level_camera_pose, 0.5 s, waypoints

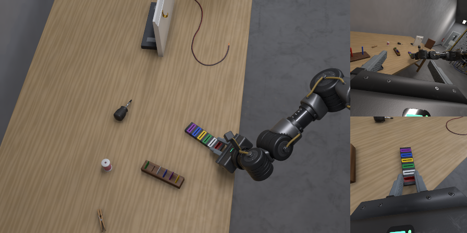R 36 1393 703, -51 60 61, 62 -23 75, 29. L 160 1158 213, -49 7 87, 86 -13 49, 110. Camera 1429, -6 86 50, 100 7 0
R509848426449560561562477575029 L540789303451507587586487549110

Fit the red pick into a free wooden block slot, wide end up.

R502834423446561558561480577025
